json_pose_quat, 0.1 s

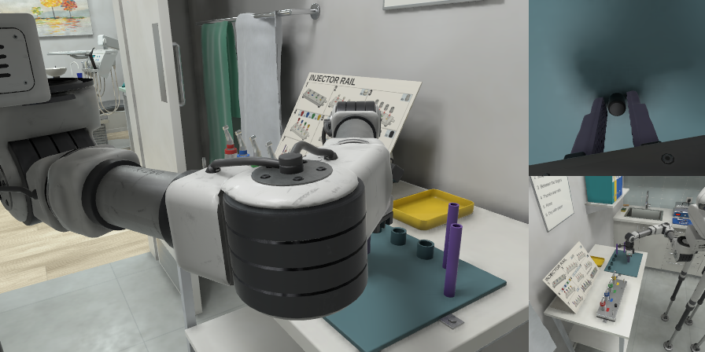R 622 -147 18, 0 0 -100, 12 -99 0, 24. Base. Camera 155 -544 370, 57 76 -32, 79 -61 -5
{"arm": {"position": [0.622, -0.147, 0.018], "rotation": [0.000, 0.998, 0.058, -0.001], "gripper": 0.024}, "base": [0.000, 0.000, 0.000]}

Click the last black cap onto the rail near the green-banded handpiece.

{"arm": {"rotation": [0.001, 0.998, 0.058, -0.001], "gripper": 0.010}}
